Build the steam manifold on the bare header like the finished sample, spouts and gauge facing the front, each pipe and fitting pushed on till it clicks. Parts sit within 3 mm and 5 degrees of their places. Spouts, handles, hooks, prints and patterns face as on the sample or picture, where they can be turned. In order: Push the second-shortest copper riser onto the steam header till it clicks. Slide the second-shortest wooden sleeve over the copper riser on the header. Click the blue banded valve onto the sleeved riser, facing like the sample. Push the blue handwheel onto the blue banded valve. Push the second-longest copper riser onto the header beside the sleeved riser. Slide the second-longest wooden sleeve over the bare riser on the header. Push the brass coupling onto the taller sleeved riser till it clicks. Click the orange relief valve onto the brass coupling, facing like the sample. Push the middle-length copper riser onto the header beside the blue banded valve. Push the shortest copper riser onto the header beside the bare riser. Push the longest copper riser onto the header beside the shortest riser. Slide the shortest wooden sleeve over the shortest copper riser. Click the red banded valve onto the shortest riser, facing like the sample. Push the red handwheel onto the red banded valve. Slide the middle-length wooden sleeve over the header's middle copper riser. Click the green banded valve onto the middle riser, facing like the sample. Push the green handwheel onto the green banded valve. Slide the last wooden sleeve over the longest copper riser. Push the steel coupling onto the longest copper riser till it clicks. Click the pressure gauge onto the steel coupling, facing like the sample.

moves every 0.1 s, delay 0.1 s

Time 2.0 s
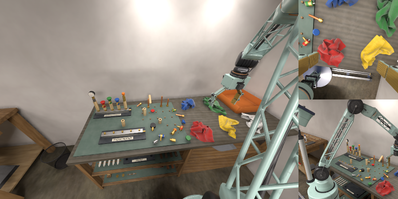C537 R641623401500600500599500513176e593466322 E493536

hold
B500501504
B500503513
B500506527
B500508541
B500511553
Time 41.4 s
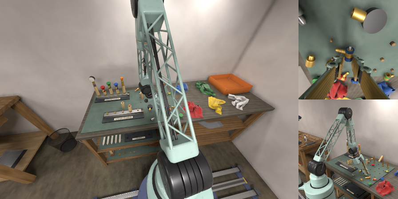C542 R530679425547586522484484597024e495490389 E455541

hold
R500501500500500500510
hold
hold
hold
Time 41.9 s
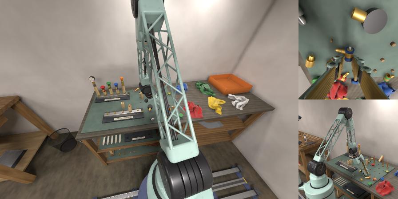C542 R530679425546586521484485597025e495490389 E455541

hold
hold
R499498500
R498494499
R497488497
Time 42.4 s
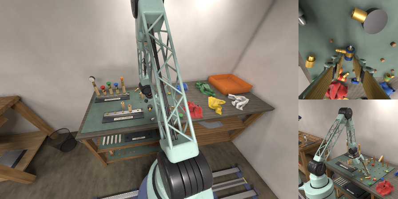C542 R530679425547586522484484597035e495490389 E455541

R495482496
R493481496500500498500
R492483496498501495500
R490488496496501491523
R487492496495501488500
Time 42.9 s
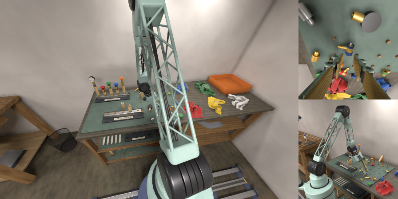C542 R527671423549585521483485597035e493484382 E455541

R485496494495500487535
R485499495495500487500
R488501495496501489500
R490503497497501491500
R494505498498500494500
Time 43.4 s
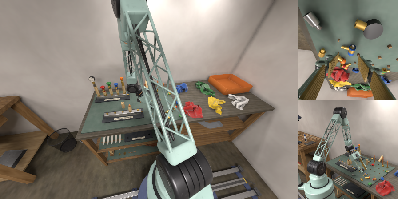C542 R520668420565575514482497598070e477490383 E455541

R498506499499500497500
R501505500
R501502500500500500500
hold
hold
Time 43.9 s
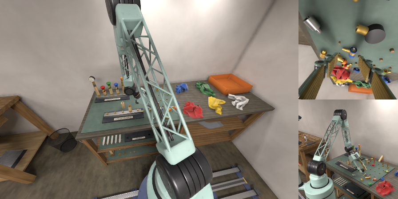C542 R519670420569571512483500598070e472495386 E455541

hold
R501503501500501500500
R503507502
R506512503500502499500
R508516502500502499500
R508517502
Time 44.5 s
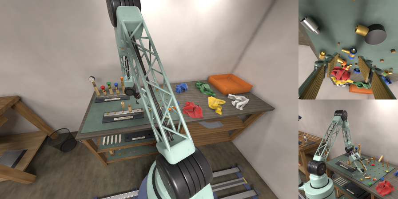C542 R520673421570571511484500599070e472498388 E455541

R508515501
R506511501
R504507501500500500500
R502503500
hold
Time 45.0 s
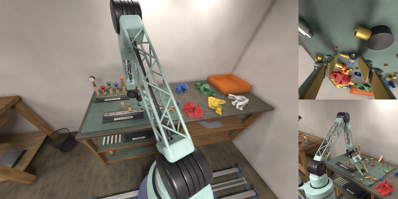C542 R524680421571570510485500599070e472504394 E455541

hold
R500500500500500500460
R500500500500500500460
R500500500500500500460
R500500500500500500460
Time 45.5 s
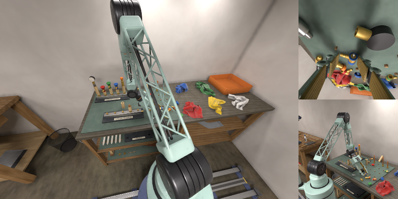C542 R524680421571570510485500599055e472505394 E455541

R500500500500500500490
R500500500500500500490
R500500500500500500490
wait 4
R500495500
R500490500
R499481499500500502500
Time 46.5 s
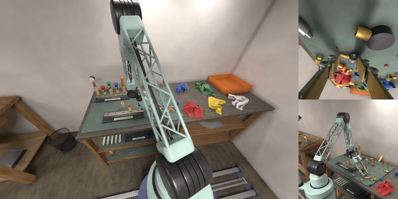C542 R524680421571570510485500599053e473504394 E455541

R496474499499500503500
R490469497498500507500
R485470497496500511500
R482474495495500515500
R479479495494499518500
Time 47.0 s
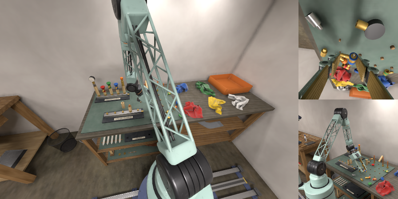C542 R520667420564577509485501599053e479489383 E455541

R478481495494499519500
R478483496494499520500
R477484495493499520500
R476485495494499520500
R476485495494499519500
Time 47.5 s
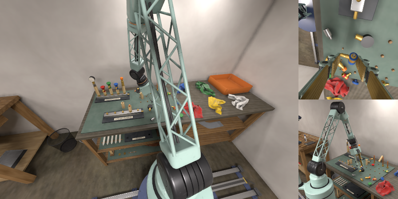C542 R509657417536593501481506598053e494472368 E455541

R477486495495499519500
R477487496495499519500
R477487495495499520500
R476488495495499520500
R475488495495499520500
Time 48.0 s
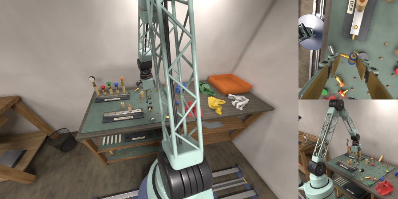C542 R497650414506600494476508597053e506464360 E455541

R474487495495498521500
R474487495495498521500
R474488495495499521500
R473489495495499521500
R474489495496499522500
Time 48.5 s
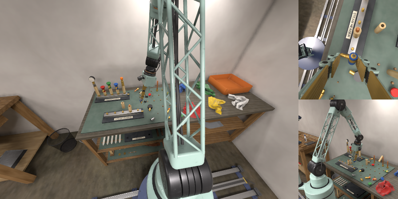C542 R484643411474595485471506595053e515463360 E455541

R474488494496499522500
R474489494496499521500
R474491495496499519500
R475493495497500516500
R476495495498500513500
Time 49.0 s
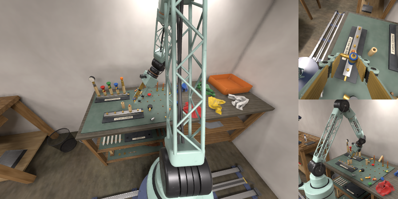C542 R470637408444580479467502594053e521467367 E455541

R479500494498500509500
R482505496498500506500
R489508497
R495507499
R499504499
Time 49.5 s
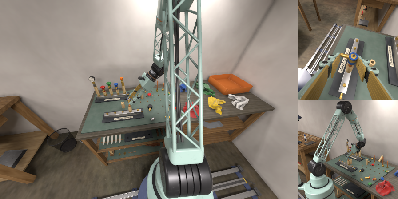C542 R460638406434571476466500594053e520472373 E455541

R500501500
hold
hold
R499505500
R499509499
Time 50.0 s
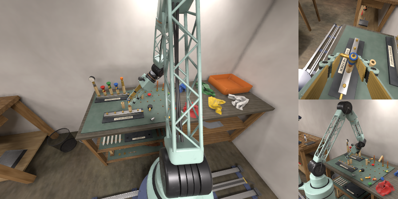C542 R460639406434571476467500594053e519473374 E455541

R499512499501499500500
R500511499
R500510500
R500509500
R501508500
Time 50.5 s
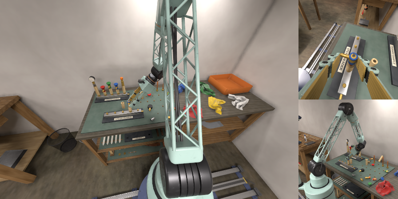C542 R459645405434571476466499594053e519476378 E455541

R500509500
R500511500499500498500
R499513500499500497500
R499514500499500496500
R499515500500501495500
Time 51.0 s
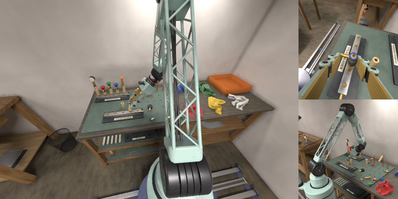C542 R459648406434571476466500594053e518479382 E455541

hold
hold
hold
R500505500500500498500
R500500500500500500500
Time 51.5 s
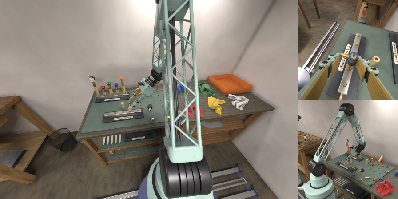C542 R459649406435572477466500594053e518479382 E455541

R500498500
R500498500500500501500
hold
hold
hold
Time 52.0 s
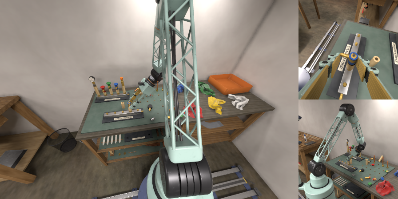C542 R459649405434572477466500594053e518479381 E455541

R500498500500500500510
hold
hold
hold
hold
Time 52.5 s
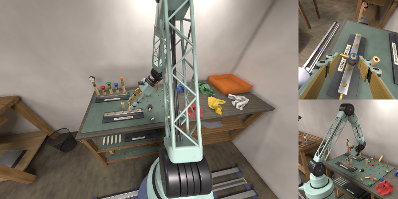C542 R459648405435572477466500594063e518478381 E455541

hold
R501498500
R503494501
R507487502
R511479504
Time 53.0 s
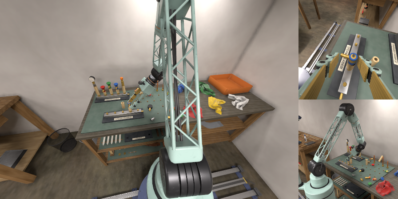C542 R460647405434572477466500594063e519478380 E455541

R517474506
R524475508500500499500
R533483513501501496500
R542491516501502492500
R548499518502504489496
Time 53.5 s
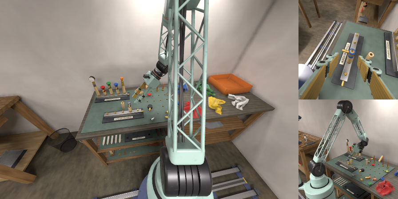C542 R473636410437574479468499595063e525470371 E455541

R551505519502505486500
R552509520503505483495
R553512521503505482500
R553513520503505482500
R552515521503505481500
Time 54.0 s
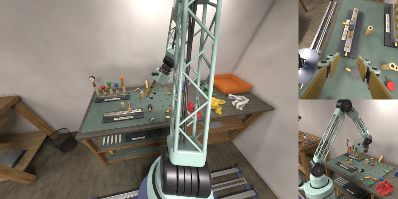C542 R500639420455588487477503597058e533467366 E455541

R552516521504505481500
R552517520504505481500
R552517519504505481500
R551517520504506480500
R551517520504506480500
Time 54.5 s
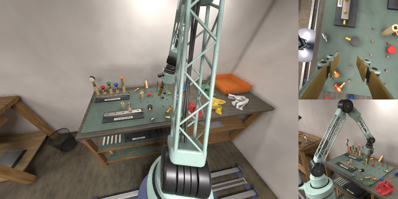C542 R527647430481598494487503599058e536468367 E455541

R551518520504505481500
R551519520503505482500
R550519519503504484500
R548520519502503488500
R546521518502501492500
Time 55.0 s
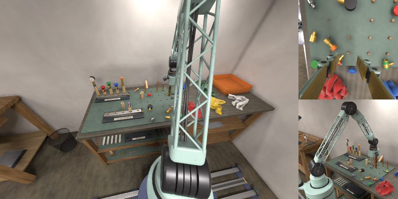C542 R553657440506600499496501600058e539473374 E455541

R543521516
R537521513
R529520511
R521518508
R513515505
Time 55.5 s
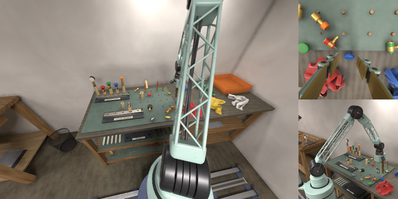C542 R572667447510600499497501600058e549483384 E455541

R507512503
R503508501
hold
R500500500
hold
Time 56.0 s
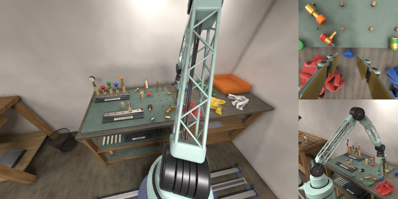C542 R575671448511599500497500600058e552487387 E455541

hold
R500504500
R501508500
R502515500
R502519500
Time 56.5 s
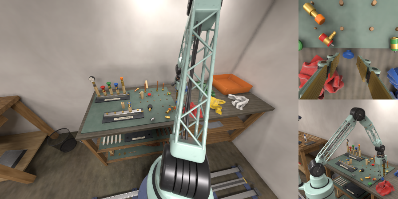C542 R576673448511599500497500600058e552488388 E455541

R501521501
R501519501500500499500
R501513500
R501508500
R500503500
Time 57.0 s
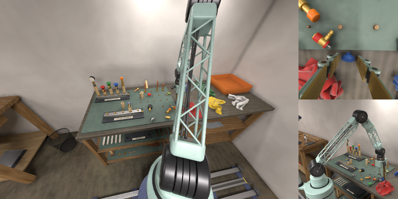C542 R576683448512599500497501600058e553494394 E455541

hold
hold
R500499500500500500460
R500500500500500500460
R501500500500500500460
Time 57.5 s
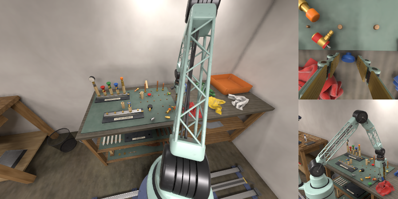C542 R576683449512599500496500600055e553495395 E455541

R501500500500500500460
R500500500500500500490
R500500500500500500490
R500500500500500500490
hold
hold
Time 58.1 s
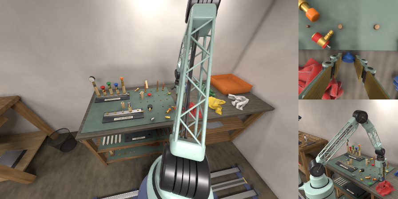C542 R576683449512599500497500600041e554495395 E455541

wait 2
R500495500
R499489500
R497481499
R492475497500500499500
R481470493500501497500
R470468490499501495500
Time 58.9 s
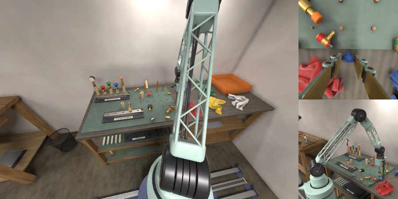C542 R575676448513599501496500600041e551489390 E455541

R461470487499501492500
R456473486498501490500
R453476485498502488500
R453478485498502487500
R452480484498502487500
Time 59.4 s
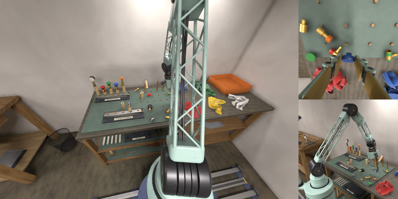C542 R555660442527596501499500600041e530478381 E455541

R451481483498503487500
R451482483498503487500
R451483484498502487500
R450484484498502487500
R449484483498503487500
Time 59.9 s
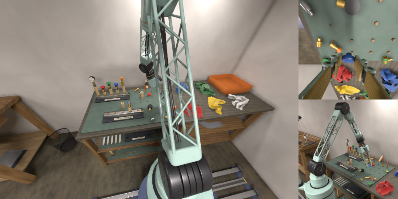C542 R530650433549587499502500600041e502475375 E455541

R450485483498503487500
R450485484498503487500
R450486483498503487500
R449486483498503486500
R449486483498503487500
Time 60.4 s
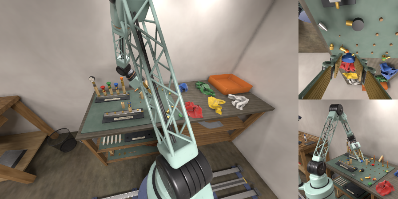C542 R503641424568573496506500600041e476480371 E455541

R449487483498503488500
R450487483499502491500
R450489483499501493500
R451490483
R453492485
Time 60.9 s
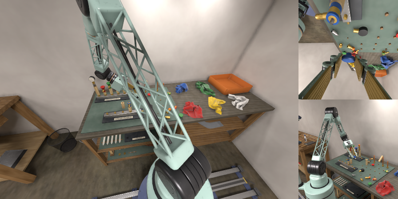C542 R477633416580560494509499600041e453488366 E455541

R458495486
R464498488
R471502491
R478506493
R487508496
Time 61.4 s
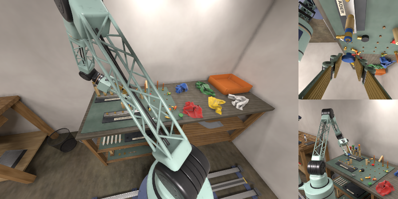C542 R456631409581559493509499600041e442491360 E455541

R494508498499501500500
R499506500
R500503500
R500500500500500501500
hold
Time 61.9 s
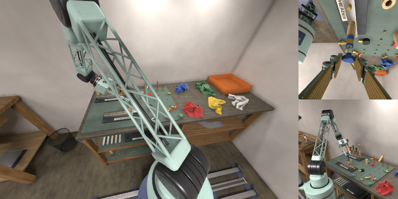C542 R453634408581558492510500600041e439495361 E455541

R500501500
R500504499
R499508499
R499510499
R500510500
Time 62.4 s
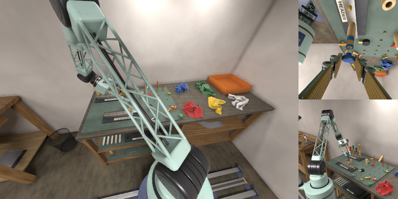C542 R452635408581559492510500600041e438495361 E455541

R500509500
R500509500
R500510500500500502500
R500511500
R500511500500500503500
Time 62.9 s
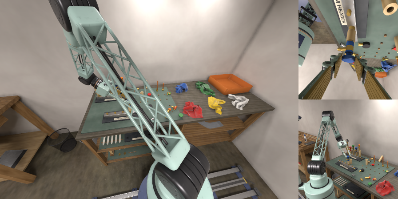C542 R452640407581559492510500600041e437498363 E455541

R500514500500500503500
R501514500
hold
hold
R500507500500500502500
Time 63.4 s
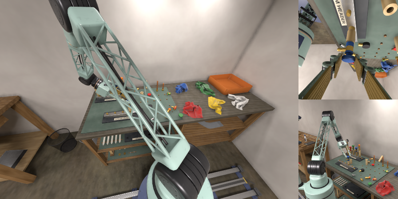C542 R452640408580559492510500600041e436498363 E455541

R500501500500500501500
R500499500500500500500
R500498500
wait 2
R499498500500500500511
hold
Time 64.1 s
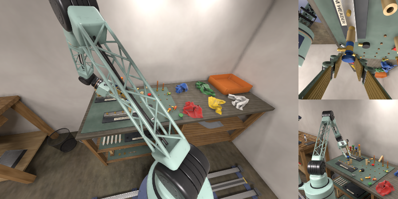C542 R452640407580559492510500600041e437498363 E455541

hold
hold
R499499501
R497495501
R492489501
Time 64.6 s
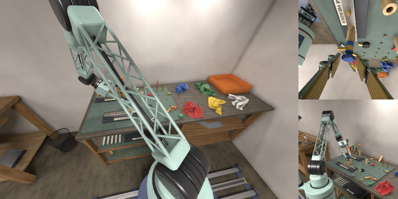C542 R452639408580559492510500600052e437497362 E455541

R487482501
R485477503
R486475506500500500500
R490476513500500502500
R497479522501500504500
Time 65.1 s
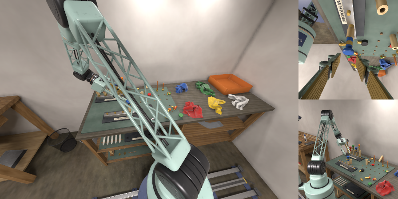C542 R446630409580559492510500600053e437494359 E455541

R506484531501500507495
R512490538501500511500
R516493542501500514476
R520496546502499517500
R522500548503499519500
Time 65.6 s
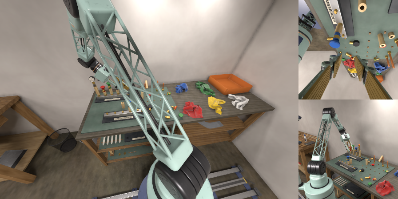C542 R449622425570571492510501599039e450488363 E455541

R524501549503499519500
R523504549503499520500
R523506549503499520500
R525507547504499520500
R524509548504499520500
